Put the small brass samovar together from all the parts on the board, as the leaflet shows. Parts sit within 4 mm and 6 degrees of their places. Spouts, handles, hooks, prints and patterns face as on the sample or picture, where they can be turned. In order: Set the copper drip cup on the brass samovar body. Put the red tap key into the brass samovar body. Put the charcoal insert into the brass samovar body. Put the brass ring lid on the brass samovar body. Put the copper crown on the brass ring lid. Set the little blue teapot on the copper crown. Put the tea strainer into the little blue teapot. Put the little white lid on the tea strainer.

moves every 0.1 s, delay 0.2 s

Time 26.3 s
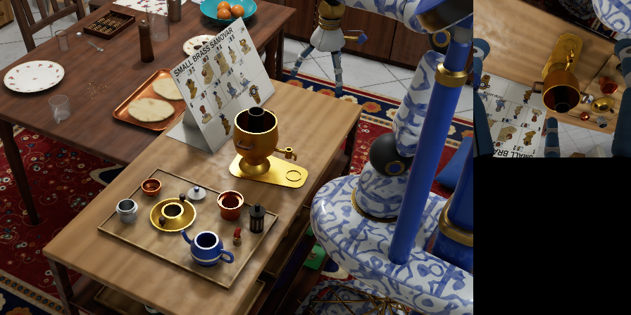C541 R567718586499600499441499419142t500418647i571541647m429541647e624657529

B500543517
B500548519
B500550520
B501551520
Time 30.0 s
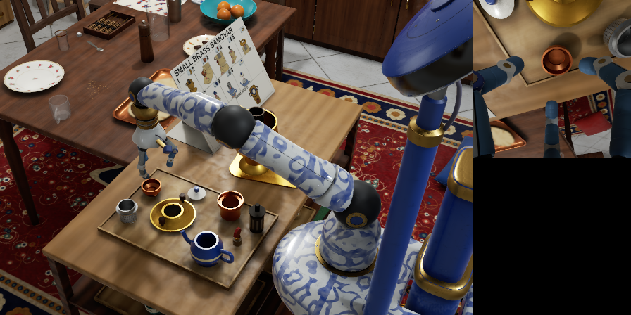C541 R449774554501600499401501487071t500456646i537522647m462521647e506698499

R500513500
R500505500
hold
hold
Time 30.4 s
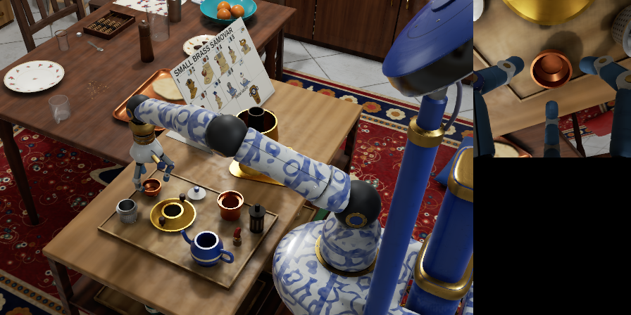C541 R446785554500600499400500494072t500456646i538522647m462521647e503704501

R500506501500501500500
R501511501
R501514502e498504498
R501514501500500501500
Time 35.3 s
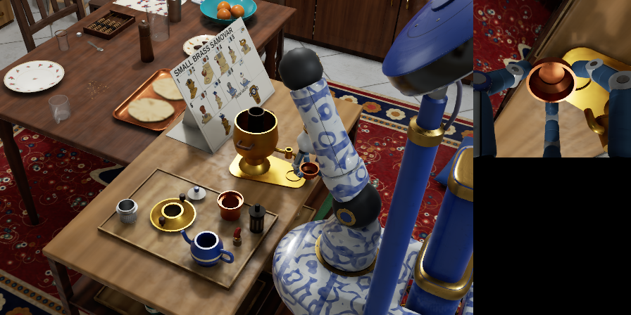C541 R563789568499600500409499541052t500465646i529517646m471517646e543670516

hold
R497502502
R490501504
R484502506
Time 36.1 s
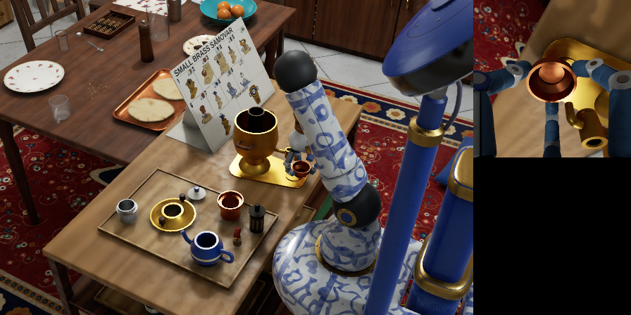C541 R555790572499600499409500541052t500465646i530516646m471517646e539672516

R495507502
R499507501
R500507500
R500506500
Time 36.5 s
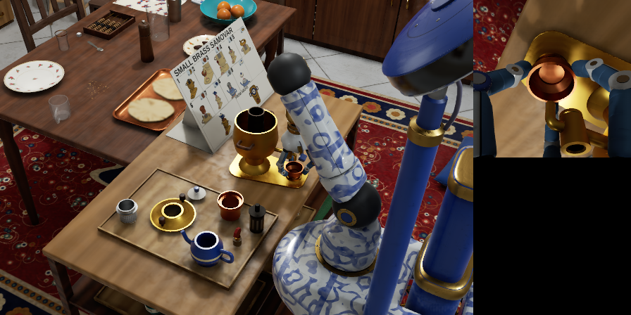C541 R552792573499600499409500541052t500465646i530516646m471517646e537674518

hold
hold
hold
hold
hold
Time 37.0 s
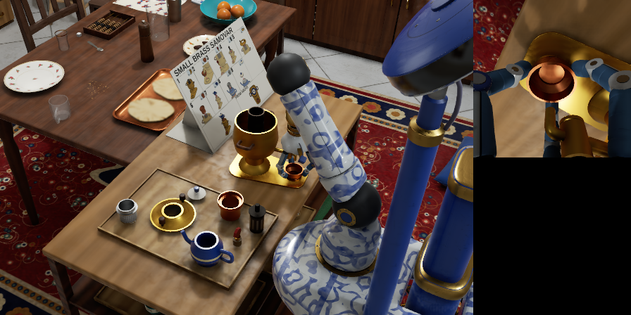C541 R552793573499600499409500541052t500465646i530516646m471517646e537675519

R501502501
R501503501
Ri488492496
hold
R500502500
R500501500
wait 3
R500502500t500509498i489494497m509494497
R501503500500501499500t500504499i495497499m504497499
Rt500499500i501500500m500501500
Ri501500500m499500500
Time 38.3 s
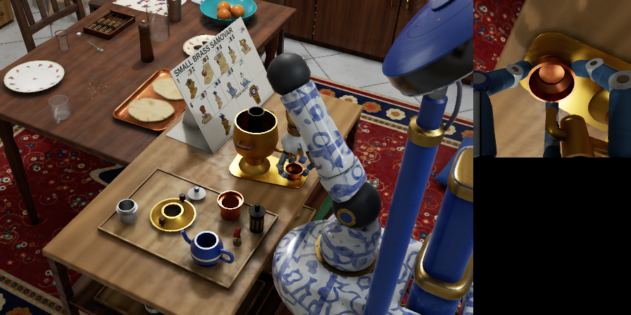C541 R552793573499600499409500541052t500465646i530517646m471517646e537675519

Rt500498500i501500500m499500500
R500501500t500498500i502501500m498501500
R500494501500500501500t500495500i504502500m496502500
R500484501500499501500t500495500i506504500m494503500
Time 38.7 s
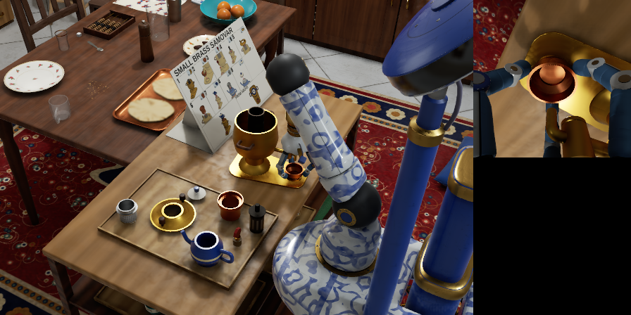C541 R552794573500600499409500542056t500464646i532517646m469518646e537675519

R500471500t500496500i504503500
R499460499500500500500
R498452497500501500500t500498500
R497448494500502500500t500499501m499501501e519478464
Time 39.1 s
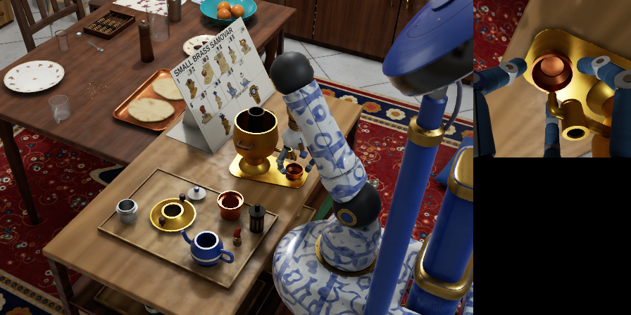C541 R552787573499600499409499541066t500459646i536520646m465520646e539672515

R494446490
R490447485499501499500
R486454478499501499500
R480462470500502500500
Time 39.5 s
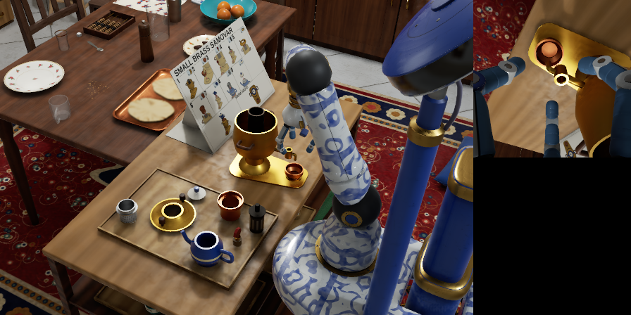C541 R550762570499600500409499542069t500457647i537521646m463522647e550661497

R475480461499502500500
R472499456e579495505
R470513457499501500500e551501508
R470518457500502500500e523501502
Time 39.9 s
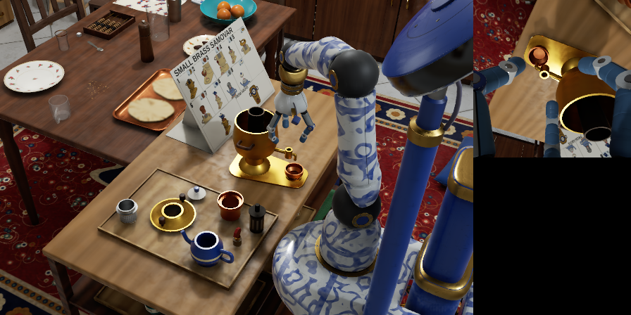C541 R543749558499600500410499544069t500457647i537521646m463522647e571655490

R470523455
R471524456499501501500
R471525456499501501500
R471525456499501501500
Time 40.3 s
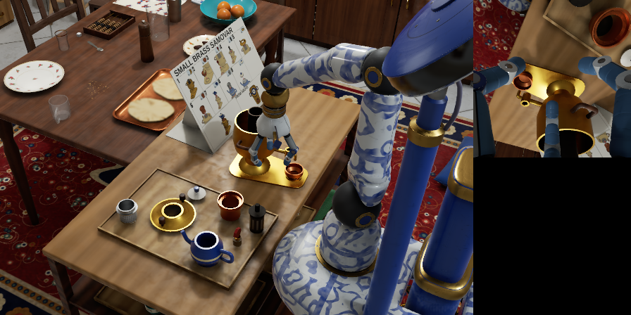C541 R529757538500600500411500546069t500457647i537521646m463522647e581655491

R471526457
R471527457499501501500
R473528460
R476529464499501500500
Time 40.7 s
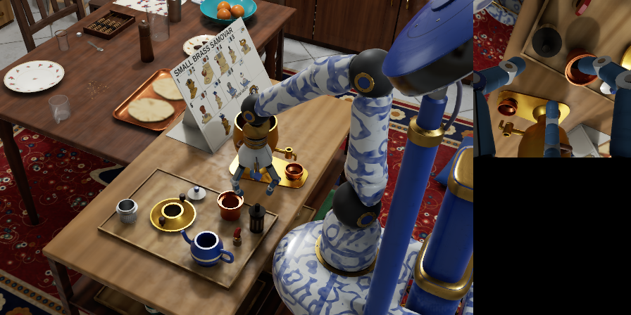C541 R518766520500600500412500547069t500457647i537521646m463522647e570655487

R483525475
R490520486
R496512494
R499506498499500501500
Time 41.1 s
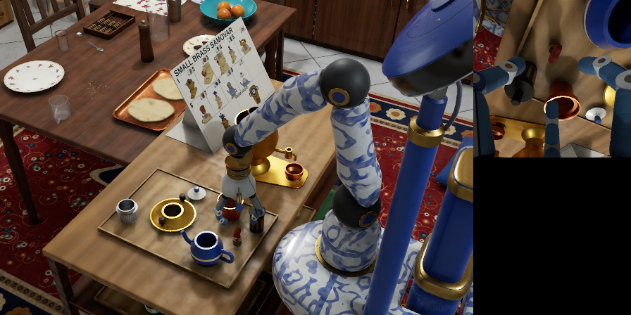C541 R510776507501600500413501549069t500457647i537521646m463522647e559657481

hold
hold
hold
hold
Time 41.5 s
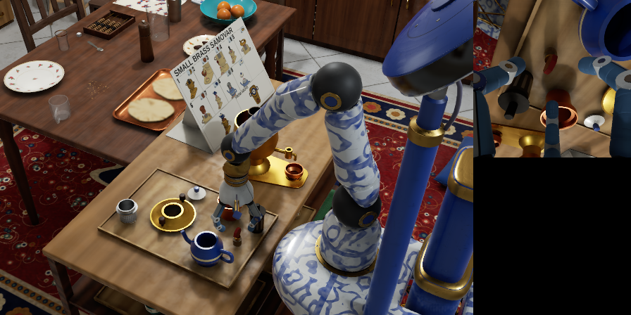C541 R509778506500600499413501549069t500457647i537521646m463522647e557657480

R499501500
hold
hold
R499502501
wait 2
R500503500t500506500i495498501m505497500
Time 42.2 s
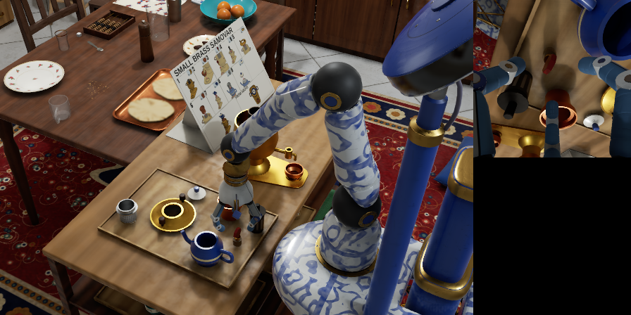C541 R509778506500600499413501549069t500457647i537521646m463522647e556657480

R500505500t500512500i490495501m510494500
R500507501t500513500i490494500m511494500
R500509501t500513500i489493500m511493500
R500510500t500511500i489494500m511493500
R500511500500499500500t500504498i495497498m505497498e496501496
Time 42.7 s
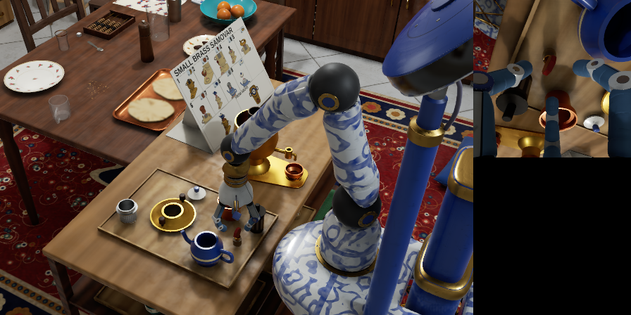C541 R509779506500600499413501549050t500468647i529517647m471517647e555658480

R500511500t500502499i498499499m502499499e495501496
R499511500t500502499i498499499m502499499e496501498
R500510500t500506499i493496498m507496498e498501499
R500509500t500509497i488493495m512493495
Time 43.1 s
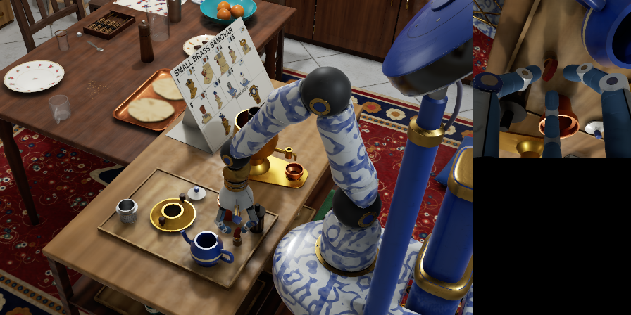C541 R509783506500600499412501548031t500477646i521512646m479512646e551659479

R500507500t500500501i499500501m501500501
R500506501t500500501i500500501m500500501
R500506501t500496502i505503503m495503503
R500506500
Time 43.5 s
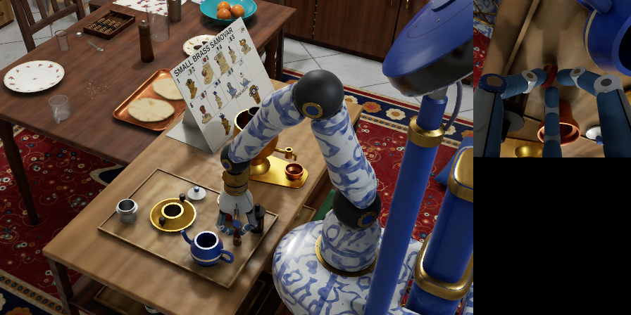C541 R509786506500600499412501548015t500483644i513507643m487507643e548660478

R500505500
R500504500
hold
hold
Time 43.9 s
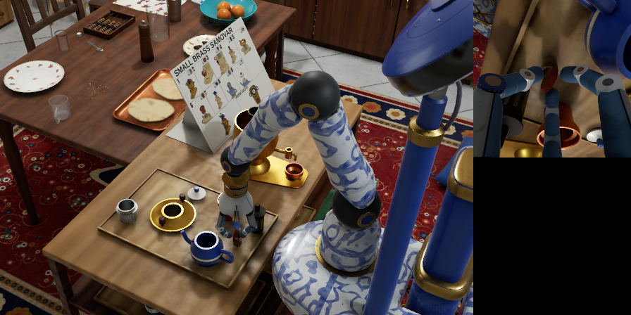C541 R509788506500600499412501548024t500480646i517510646m483510646e546661478

hold
Rt500505500i496497500m504498500
Rt500510500i491495500m509495500
Rt500503499i496498498m504498498
Rt500501500i499500500m501499500
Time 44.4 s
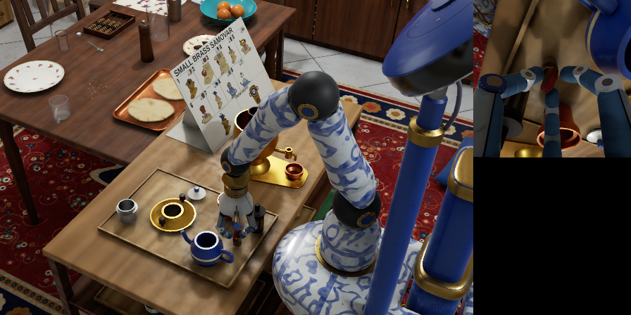C541 R509788506500600499412501548016t500484647i514508647m486508647e546661478

Ri501500500m503498500
Rt500504499i496497499m504497499
Rt500508496i491494495m509495495
Rt500511495i487492493m512493493
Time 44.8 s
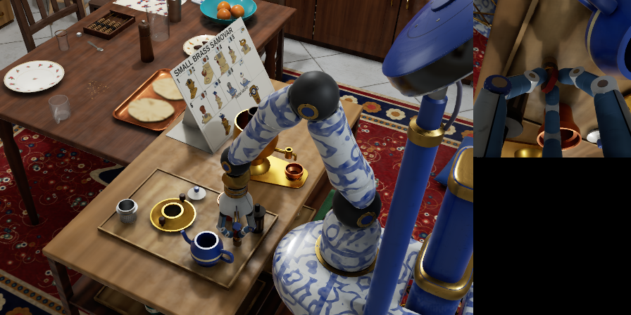C541 R509788506500600499412501548012t500485647i512508646m489507646e546661478

R499499500i490493494m509493494
R499493500t500511495i494494496m506493496
R500488501m505493496
R500486501
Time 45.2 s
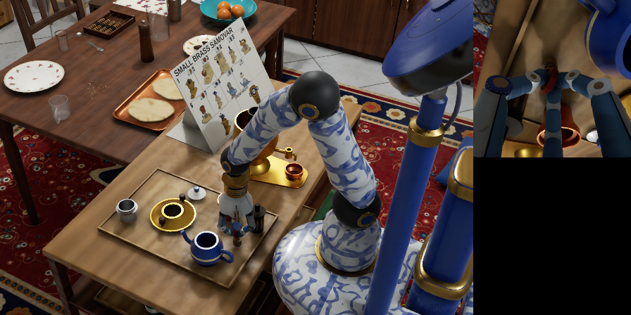C541 R509787506500600499412501548005t500487646i507506644m494506644e547660478

R500480502
R501472504t500510495i492494495m507494495
R506465512500499500500
R512461523
